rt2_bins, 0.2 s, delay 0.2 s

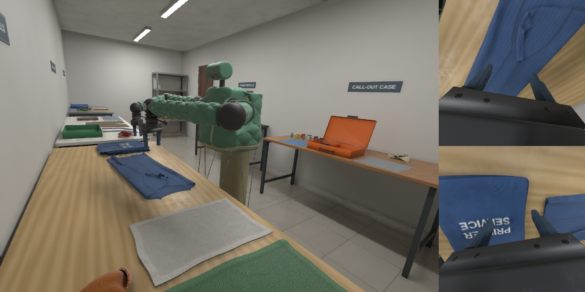R 504 -475 930, 2 16 -99, -14 98 16, 80. L 627 82 981, 0 0 -100, 94 35 0, 80. Base. Camera 1086 1147 1264, -65 -72 -24, -75 66 6

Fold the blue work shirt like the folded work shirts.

0 131 140 125 129 129 124 70 128 128 128 128 128 128 70 128 128 128
